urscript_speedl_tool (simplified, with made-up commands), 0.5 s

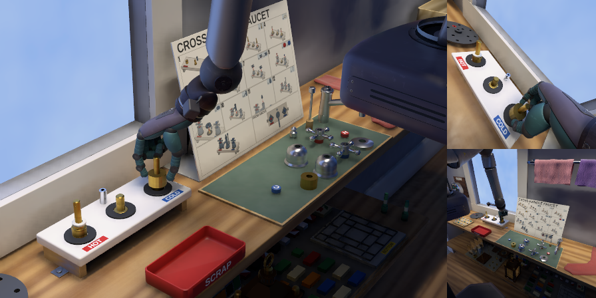R -119 646 1126, -3 100 -8, -98 -1 21, 23, tips 16 21 125, 15 74 126, 6 45 69, -10 41 62, -22 41 56. Base. Camera 734, 1 47 88, 100 -1 0

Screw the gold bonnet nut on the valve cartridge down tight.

speedl(in_tool([0.000, 0.000, 0.000, 0.00, 0.00, 0.00]), a=5)
rq_move(244)
set_thumb([-0.029, 0.030, 0.000])
set_index([0.030, -0.029, -0.001])
set_middle([0.000, 0.000, 0.000])
set_ring([0.000, 0.000, 0.000])
set_little([0.000, 0.000, 0.000])
set_base([0.000, 0.000, 0.000])
